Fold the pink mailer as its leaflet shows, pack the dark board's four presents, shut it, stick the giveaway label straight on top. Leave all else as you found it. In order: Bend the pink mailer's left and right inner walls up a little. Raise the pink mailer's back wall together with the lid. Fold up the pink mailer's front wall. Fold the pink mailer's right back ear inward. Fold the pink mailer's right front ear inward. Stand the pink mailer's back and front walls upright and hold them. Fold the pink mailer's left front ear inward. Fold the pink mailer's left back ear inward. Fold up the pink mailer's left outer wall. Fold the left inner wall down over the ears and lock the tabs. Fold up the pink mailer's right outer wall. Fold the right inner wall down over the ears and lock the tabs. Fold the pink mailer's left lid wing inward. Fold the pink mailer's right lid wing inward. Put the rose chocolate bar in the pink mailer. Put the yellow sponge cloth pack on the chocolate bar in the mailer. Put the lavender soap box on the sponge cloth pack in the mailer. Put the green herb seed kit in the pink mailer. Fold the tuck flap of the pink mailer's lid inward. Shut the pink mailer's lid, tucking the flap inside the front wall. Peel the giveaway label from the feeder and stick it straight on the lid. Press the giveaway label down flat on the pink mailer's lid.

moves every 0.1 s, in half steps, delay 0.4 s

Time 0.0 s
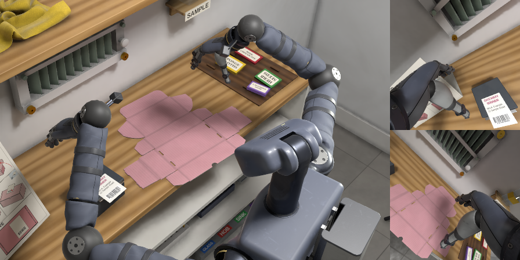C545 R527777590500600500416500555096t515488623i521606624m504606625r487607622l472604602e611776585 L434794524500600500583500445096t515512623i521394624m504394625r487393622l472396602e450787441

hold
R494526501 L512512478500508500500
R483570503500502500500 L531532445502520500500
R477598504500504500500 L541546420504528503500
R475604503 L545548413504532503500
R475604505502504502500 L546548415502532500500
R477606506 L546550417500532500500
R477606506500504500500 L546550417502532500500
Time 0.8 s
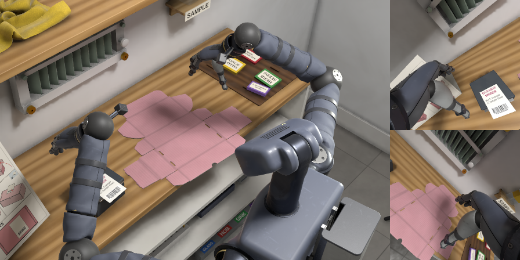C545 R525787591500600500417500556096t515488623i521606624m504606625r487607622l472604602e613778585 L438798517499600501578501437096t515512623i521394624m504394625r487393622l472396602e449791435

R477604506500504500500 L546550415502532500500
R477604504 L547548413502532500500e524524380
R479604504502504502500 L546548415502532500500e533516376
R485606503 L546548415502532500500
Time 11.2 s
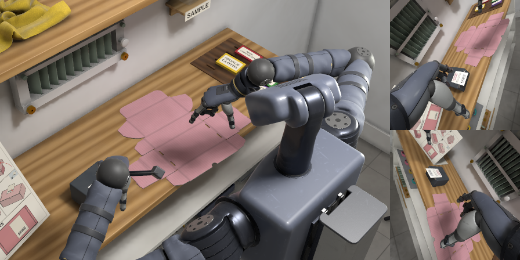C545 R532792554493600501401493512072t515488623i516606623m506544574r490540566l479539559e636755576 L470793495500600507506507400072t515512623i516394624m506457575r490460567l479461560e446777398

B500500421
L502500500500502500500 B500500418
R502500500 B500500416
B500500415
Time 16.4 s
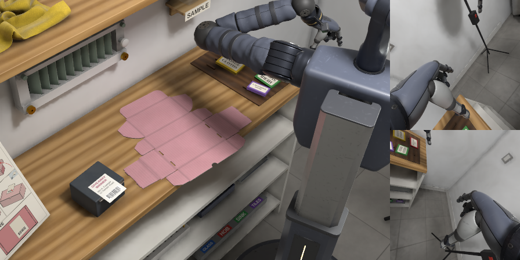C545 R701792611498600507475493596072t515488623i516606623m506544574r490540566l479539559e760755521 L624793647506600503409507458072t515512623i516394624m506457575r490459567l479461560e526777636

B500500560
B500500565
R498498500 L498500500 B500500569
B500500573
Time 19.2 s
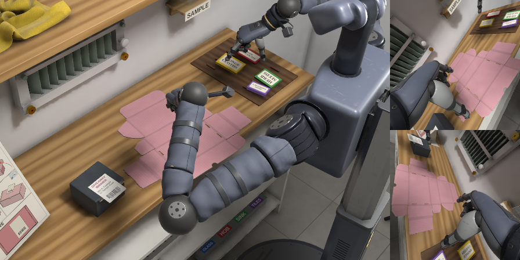C545 R554792626493600499401493488072t515488623i516606623m506544574r490540566l479539559e649755673 L508793555498600507529507405072t515512623i516394624m506457575r490459567l479461560e507777454

hold
hold
hold
hold
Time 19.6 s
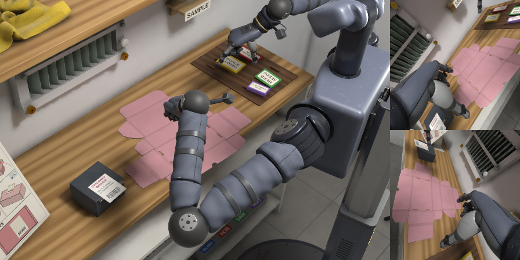C545 R550792623493600499402493483072t515488623i516606623m506544574r490540566l479539559e643755674 L507793549498600507534507406072t515512623i516394624m506457575r490459567l479461560e511777449

hold
hold
hold
hold
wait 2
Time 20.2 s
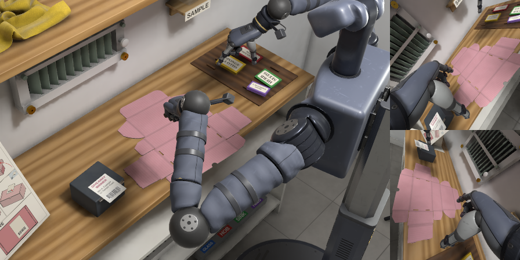C545 R550792623493600499402493483072t515488623i516606623m506544574r490540566l479539559e642755674 L507793549498600506534507406072t515512623i516394624m506457575r490459567l479461560e511777449

hold
hold
hold
L500500498
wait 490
R495526493497512495500t499511501i499486502 L484524509496496497500t500494502i500506502
R492554486494524491500t500516500i499481496 L468548518493492497500t500488501i500511501
R489568484492528486500t500515498i500483494 L459560523493490497500i500512501
R489566484496528487500t500512492i501486483 L457558523493490497500t500490499i500511496
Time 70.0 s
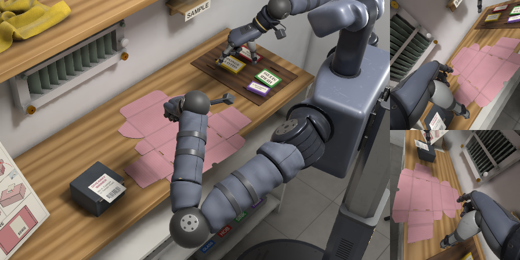C545 R550792623493600499402493483072t515488623i516606623m506544574r490540566l479539559e642755674 L507793549498600506534507406072t515512623i516394624m506457575r490459567l479461560e511777448

R493564482502528490500t500513484i501489487 L459558523493490497500t500491495i500512489
R497564481505528493500i501489491 L461556521491492496500t500489489i500513483
R499564482505528493500t501511490i501494498 L463556522491492496500t501488483i501511486
R499564482505530495500t501509496i501495500e447536488 L461558521493490497500t501490487i501510493
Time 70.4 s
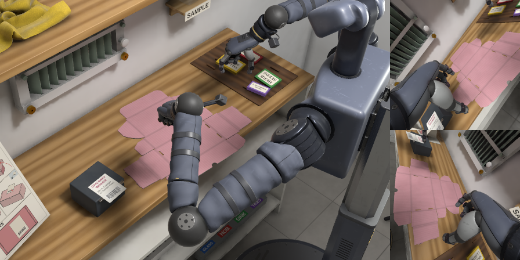C545 R548801620499600496400499496047t515503623i515587621m506544574r490540566l479539559e636759674 L502801552500600502539502408056t515502625i516406626m506457575r490459567l479461560e510781453

R502564480505532497500t500502500i500497499 L461558521493490497500t501488492i501503498
R506562477504534501500t501508498i502488496m500500498r500501498l500501498 L461558521493490497500i500505500
R511560476503534505500t500501500i500499500m500500501r500501500l500501500 L461556521493490497500t500495498i501507498m501500499r500500499l500500499
R515556476505534507500t501502499m500500501l500500501 L461556521493490497500t499502500i500503500l501500500
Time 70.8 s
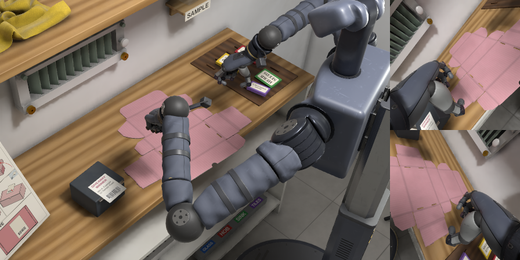C545 R548817616505600497402506520025t516518607i517573608m506544574r490540566l479539559e623769673 L492815557504600495545494411031t517486611i516423608m506457575r490459567l479461560e509788462

R517556477506532511500m500500501r500500501 L461556523493490497500t500500501
R519554477510530514500e473560469 L461558523493490497500t500500501i500499501
R521552475511528516500 L461558521493492497500t501492498i502509497m500500499r500500498l500500499
R519544477513524519500 L464552520493492497500t500499499i500499500m499500500r499500500l499500500
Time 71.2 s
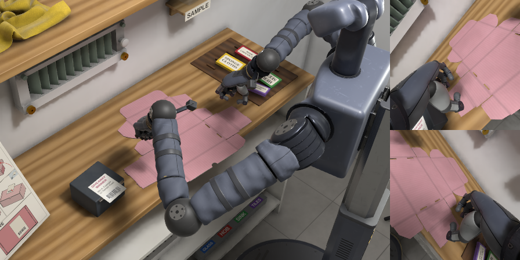C545 R549829612504600499409504541015t517525606i518565606m506543573r490541565l479539558e616777669 L485826561507599490551488415019t517477606i517429607m506457575r490459566l478461560e508792467

R513526484508514514500 L477532512i499498501r500500501
L491510504m500500501r500500501l500500501
hold
R500500500
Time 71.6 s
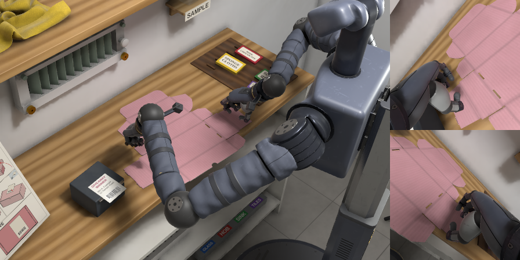C545 R552840607495600505421493560018t517524606i517570608m506543574r490541566l479539560e611790662 L477839566511598485556481419017t517476606i517432607m507457574r490460565l479461559e508796477

hold
R498500500e518522491
Re538544481
Re549554475
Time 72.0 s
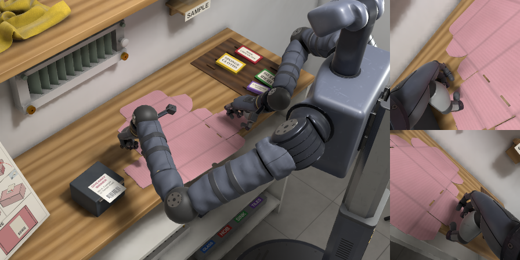C545 R554844606489599509425486565018t517524606i517570608m506543574r490541566l479539560e610795659 L474843567513598483557479421018t517476606i517430608m506457574r490460566l478461560e507797480

Re550552471
Re549550466
Re548550460 L500500500
Re549550456
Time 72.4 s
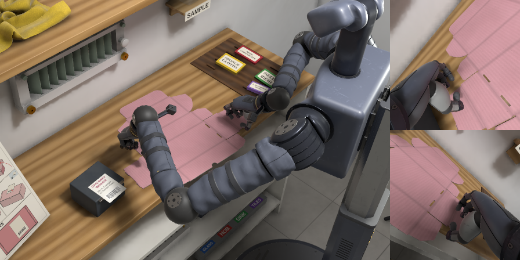C545 R553844605490599509425487565018t517524606i517570608m506543574r490541566l479539560e614800657 L474843567512598483557479421018t517476606i517430608m506457574r490460566l479461560e507797480

Re548548452
Re546544448
Re545544443
Re542542437
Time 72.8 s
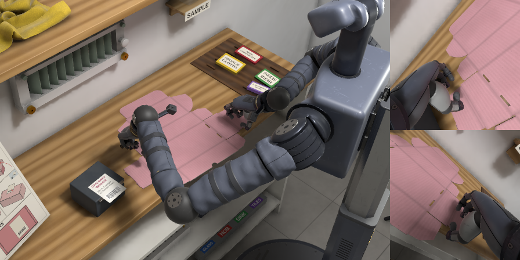C545 R553844606490599508425487565018t517524606i517570608m506543574r490541566l479539560e624811650 L474843567512598483557479421018t517476606i517430608m506457574r490460566l479461560e507797480

Re541540432
Re540536426
Re539532422
Re536528415
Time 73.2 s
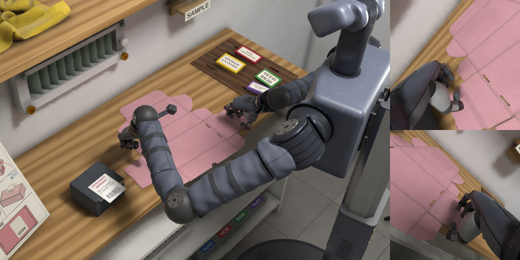C545 R553844606490599508425487565018t517524606i517570608m506543574r490541566l479539560e634821639 L474843567512598483557479421018t517476606i517430608m506457574r490460566l479461560e507797480

R500510500e532522425 L500510500
R498532500502500500500e528508458 L502534498
R498544500e521500488 L504550499
R498538500e512498500 L506546499500500502500
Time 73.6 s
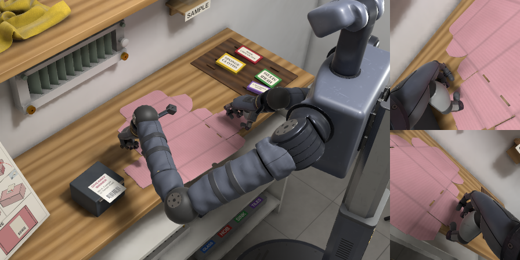C545 R553844606490599508425487565018t517524606i517570608m506543574r490541566l479539560e642828624 L474843567512598483557479421018t517476606i517430608m506457574r490460566l479461560e507797480

R496524501e504498501 L509530498
R492512500 L513512498
R491506502 L515506495500498500500i500499500
R493502507500498500500 L511504494498496498500
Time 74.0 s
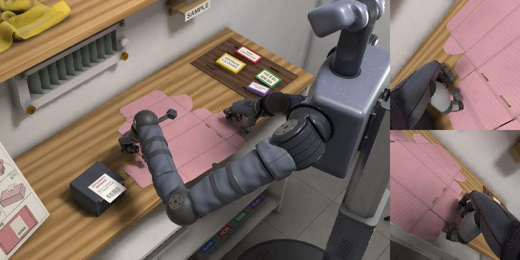C545 R553849605490599509425486565018t517524606i517570608m506543574r490541566l479539560e648831614 L474849567512598484557479421018t517476606i517430608m506457574r490460566l479461560e509799480

R493500515500494500500t500500501 L509504494498494498500
R493500527500488500500 L512504492498488500500
R491502535500484500500 L518504489498484500500
R489502539500480500500 L523504488498480500500i500500501
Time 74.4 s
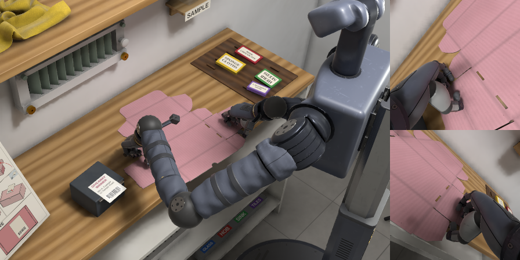C545 R552853606490599509425486565018t517524606i517570608m506543574r490541566l479539560e648831614 L476852567511598484558481421018t517476606i517430607m506457574r490460566l479461560e510801479

R488502543500478500500 L525504488498478498500
R486502544500476500500 L527504489498476498500
R484502542500478500500t499500501 L528506489498478498500
R485502538500482500500 L526506491500480500500i500500501
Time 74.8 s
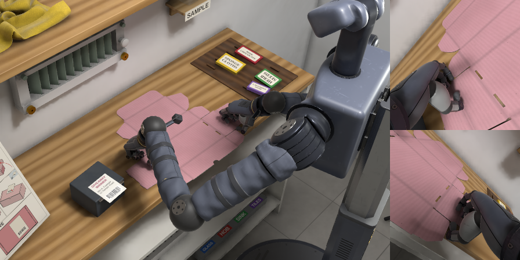C545 R550852611489599508420486559018t517524606i517570608m506543574r490541566l479539560e649829620 L479852565513598485564480426018t517476606i517430607m506457574r490460566l479461560e511802477

R486502530500484502500 L522504492498484500500
R490502521500488502500 L516504493498488498500
R498496512500494500500 L507500495498494498500
R507482505 L495484495
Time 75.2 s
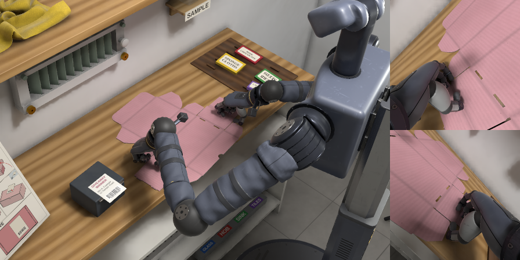C545 R547852620488599506411487543018t517524606i517570608m506543574r490541566l479539560e650822634 L485852563515598488576480438018t517476606i517430607m506457574r490460566l479461560e514805475

R511466504500496500500e506482523 L491464494e484480497
R505456507500492500500t500500499e500476533 L498452491502508500500
R497462514500482500500 L505456487506520503500
R496478524500466500500 L506476479511536506500i500500499
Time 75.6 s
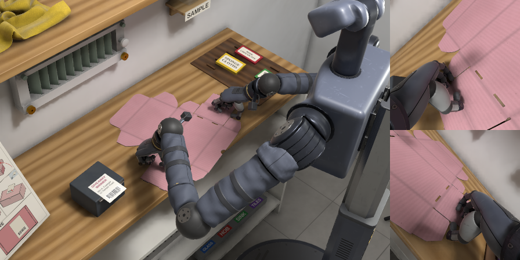C545 R546852624488599505408487537018t516524607i517570608m506543574r490541566l479539560e650819637 L487852562516598489580480444018t517476606i517429608m506457574r490460566l479461560e515805474

R496494532500454498500 L505494471515548507500
R498500534500450498500 L504500466515552507500
R497500536498450500500 L502502466515552507500
R499502538498450500500 L505504464515552507500
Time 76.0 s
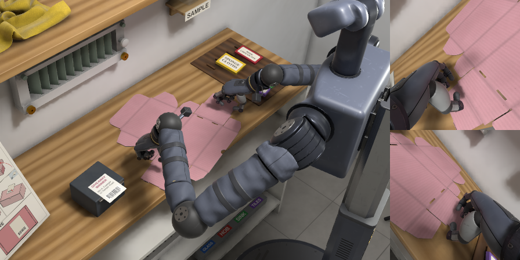C545 R547844626487599505406487530018t516524606i517570608m506543574r490541566l479539560e651815643 L486844560515598489577482438018t517476606i517430608m506457574r490460566l479461560e513801471

R497502540498450500500 L503504464517554507500
R497502540498450500500 L503504464517554507500
R497500538500448500500 L501504464515552507500
R497500536500448498500 L503504464515552507500
